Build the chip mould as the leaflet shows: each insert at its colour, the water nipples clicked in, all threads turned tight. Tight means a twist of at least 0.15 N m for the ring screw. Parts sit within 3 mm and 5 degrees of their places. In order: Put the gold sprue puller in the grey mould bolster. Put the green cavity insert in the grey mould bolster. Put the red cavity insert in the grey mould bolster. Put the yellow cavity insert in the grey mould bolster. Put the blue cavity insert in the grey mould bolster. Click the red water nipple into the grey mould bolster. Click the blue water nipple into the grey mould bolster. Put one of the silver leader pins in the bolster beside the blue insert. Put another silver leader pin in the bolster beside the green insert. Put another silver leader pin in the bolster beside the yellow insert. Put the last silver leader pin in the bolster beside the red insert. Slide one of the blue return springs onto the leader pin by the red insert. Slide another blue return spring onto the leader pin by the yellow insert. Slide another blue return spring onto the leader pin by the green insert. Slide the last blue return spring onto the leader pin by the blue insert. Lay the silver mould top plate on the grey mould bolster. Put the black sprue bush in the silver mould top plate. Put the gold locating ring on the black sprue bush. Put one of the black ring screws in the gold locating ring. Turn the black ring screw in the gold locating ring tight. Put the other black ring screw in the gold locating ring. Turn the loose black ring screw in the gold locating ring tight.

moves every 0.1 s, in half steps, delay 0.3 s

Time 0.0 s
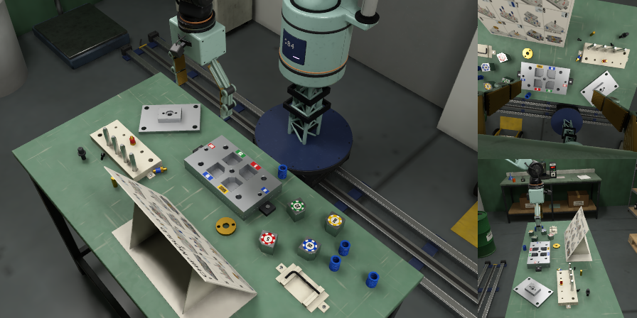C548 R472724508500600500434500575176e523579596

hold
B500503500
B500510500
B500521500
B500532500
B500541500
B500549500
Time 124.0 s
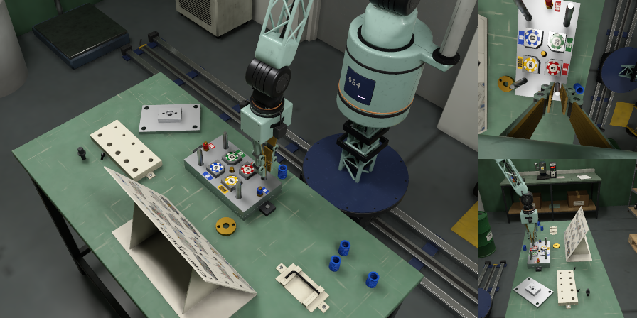C548 R514777492500600499575500567026e553590537

R502474498
R500454498
R504440504502500500520
R524432518
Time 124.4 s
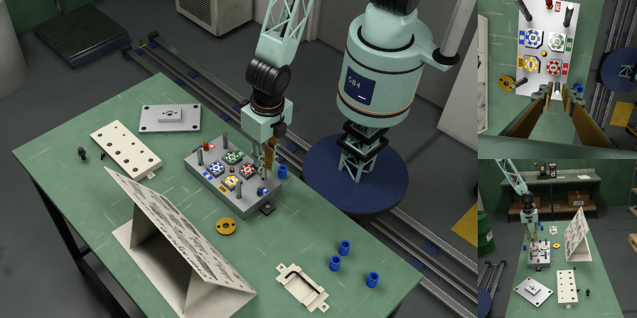C548 R515774492500600499575501567026e554588538

R545442531
R561482544
R565530548
R550570535
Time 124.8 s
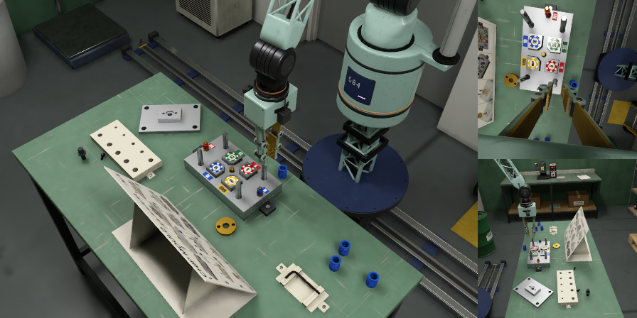C548 R519762495499600500575501567035e562579545

R528582521
R511574509
R504554504
R502532502
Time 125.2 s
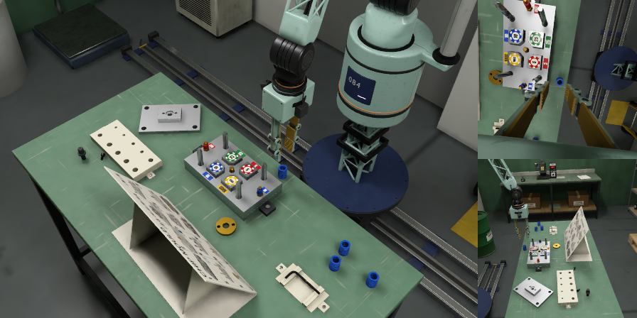C548 R529772502499600500575501567046e562581542

R500520500
R500510500
R500506500
hold
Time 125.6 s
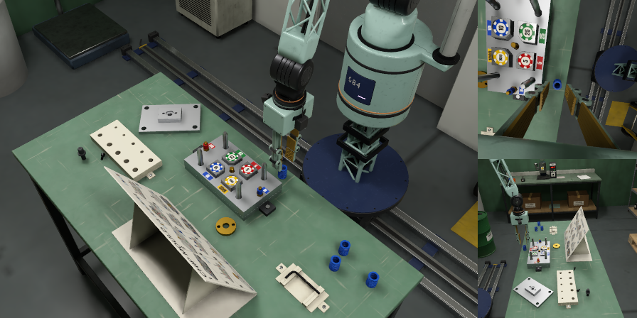C548 R530781503500600500575500567046e558587537

hold
R500502500500500500497
R500514500
R500528500500500500497
R500536500500500500497
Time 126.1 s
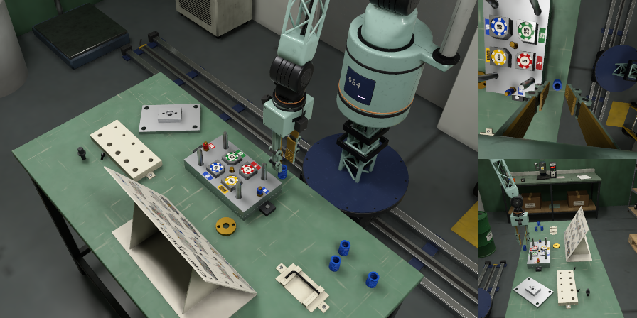C548 R530782503500600500575500567046e557587536

R500534500
R500524500
R500514500
R500508500498500500500
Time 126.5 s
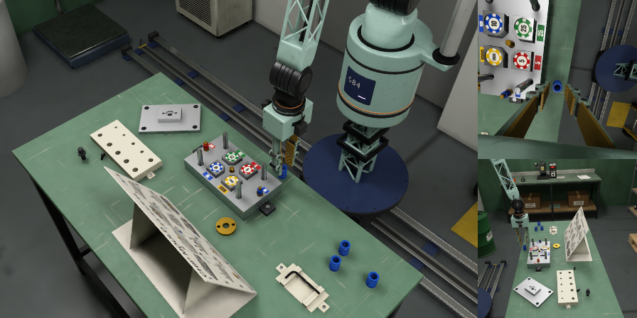C548 R530788503500600500575500567043e554592532

hold
hold
R500500500
hold
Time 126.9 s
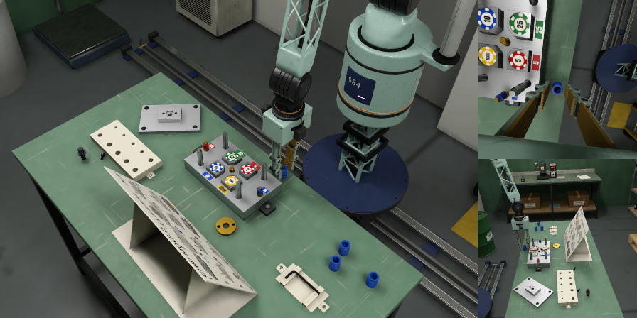C548 R530791503500600500575500567043e553594531

R500502500500500500460
R500500502500500500460
R500500500500500500460
R500500500500500500469
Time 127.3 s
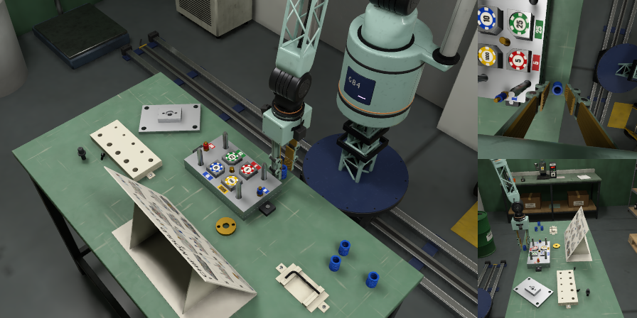C548 R530791503500600500575500567043e553594531

hold
hold
hold
hold
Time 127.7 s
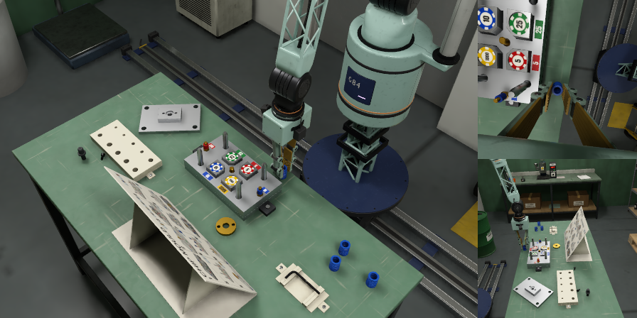C548 R530791503500600500575500567027e553594531

R500490500
R500476500
R500450500
R498428498
R494410497
R489404491
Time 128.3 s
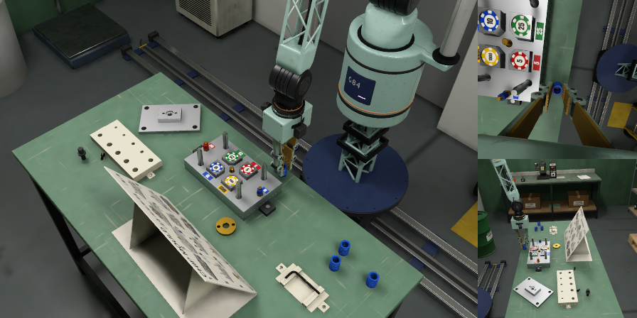C548 R530786503500600499575501567027e555590534

R478406482
R465414473
R448440465
R442468460502500498500
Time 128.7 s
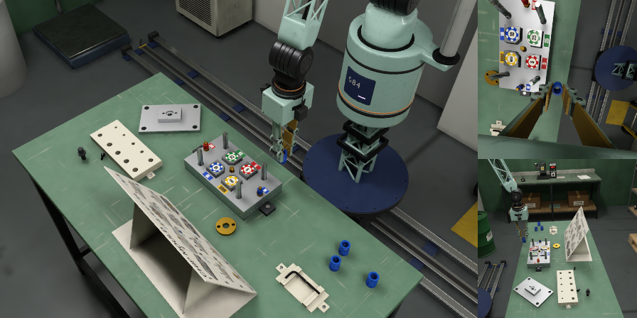C548 R527766501499600499575501567027e564578545

R448496463
R463508474
R480514486
R491512493
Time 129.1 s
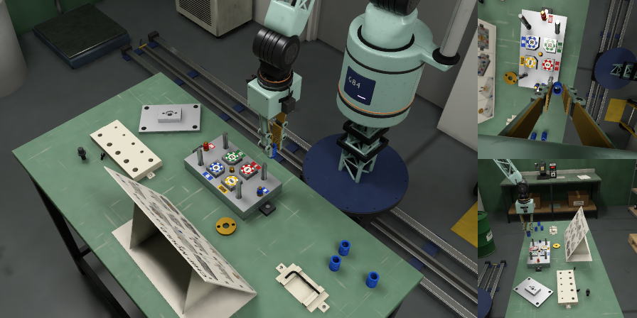C548 R517758494502600501575498567027e562579546

R498508498
R500506500
hold
hold
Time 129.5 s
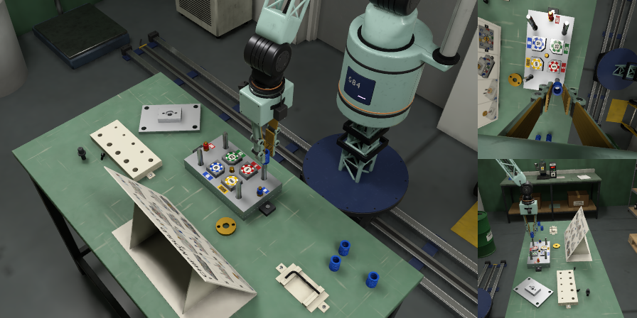C548 R514760492501600500575499567027e560581544

hold
R500514500
R500530500
R500546500
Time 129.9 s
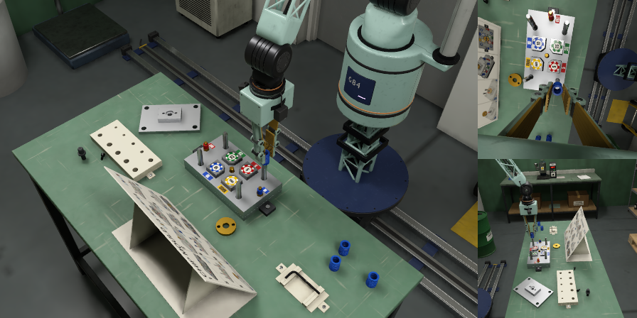C548 R514761492500600500575500567027e560581544

R500552500
R500554500498500502500
R500554502
R500542502
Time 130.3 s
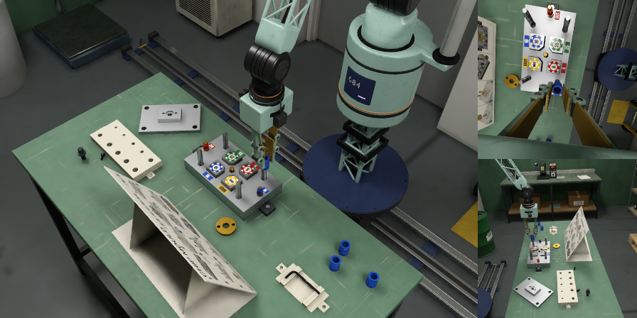C548 R514769492501600500575499567027e556586540

R500530500
R500516500
R500508500
R500504500
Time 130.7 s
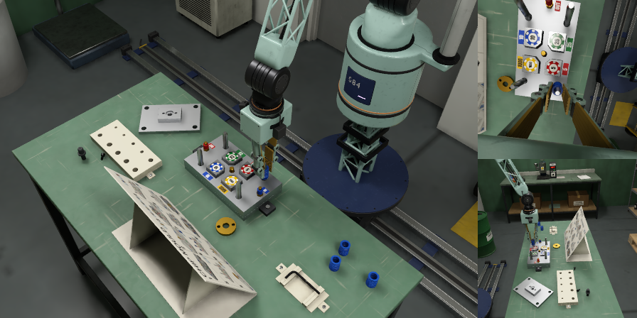C548 R514779492500600500575500567027e552591536

hold
hold
R500500500500500500511
hold
hold
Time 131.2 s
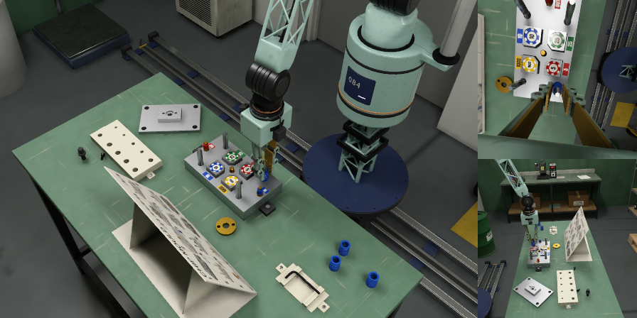C548 R514780492500600500575500567027e552592535

hold
R500492500
R500474500
R500452500
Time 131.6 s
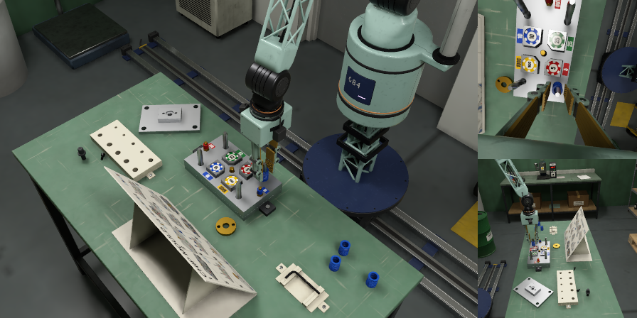C548 R514780492500600500575500567038e552592535

R500432500
R512434485502500500508
R536452458
R558480434502500498500
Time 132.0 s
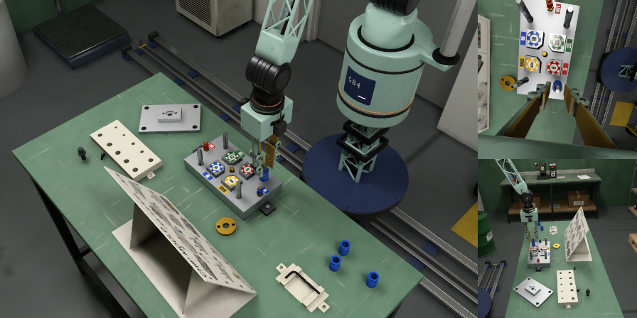C548 R514771492500600499575501567038e556586540

R568500423
R570510420
R572518420
R572520420
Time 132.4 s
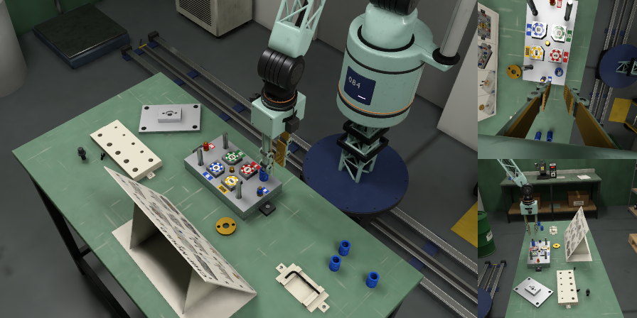C548 R524764480500600500575500567038e565584536

R570522420
R570520420
R570520420
R570522420
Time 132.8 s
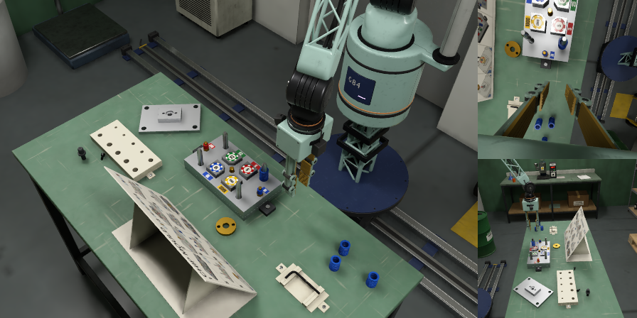C548 R540768464500600501575499566046e574588524

R570524422
R567526425
R563530427
R552530440
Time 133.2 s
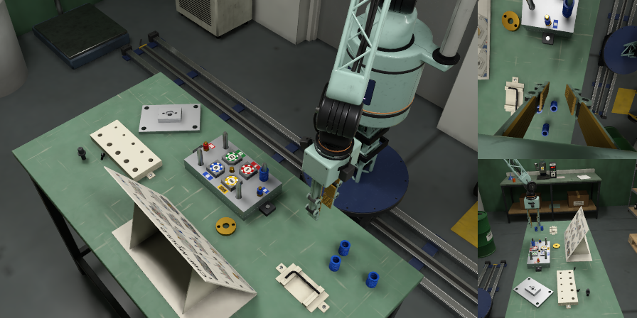C548 R554772447500600502575499567046e582594513

R538528456
R524524475
R511518487
R506512495
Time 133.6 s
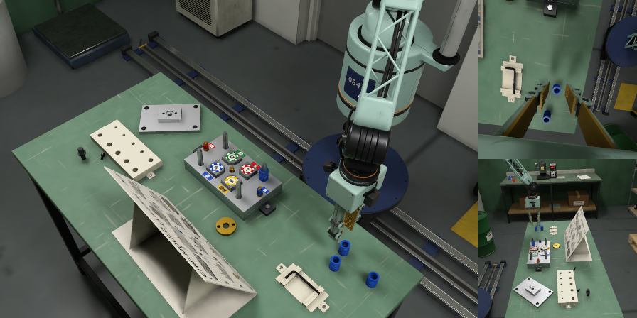C548 R566778435500600502575499566046e589601504

R502508498
R500506500
hold
hold
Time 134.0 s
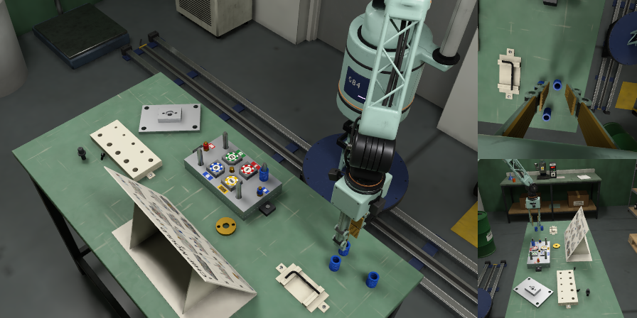C548 R567781433500600501575500567046e589603502

hold
R500514500500502500497
R500530500500502502497
R500540500
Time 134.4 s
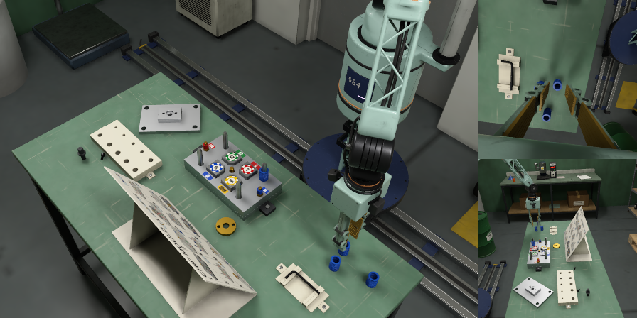C548 R567781433500600500575500567046e589603502

R500534500
R500524500
R500516500
R500508500
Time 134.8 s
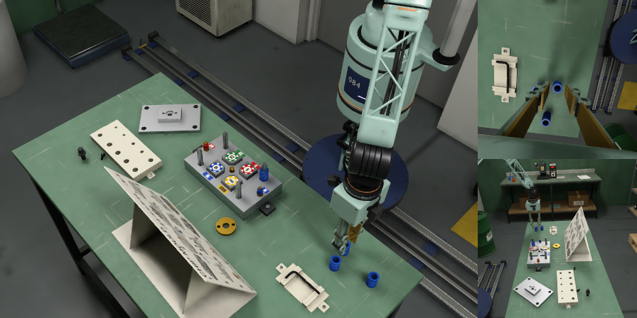C548 R567788433500600500575500566043e588608498

R500504500
hold
R500500498
R500500498500500500460
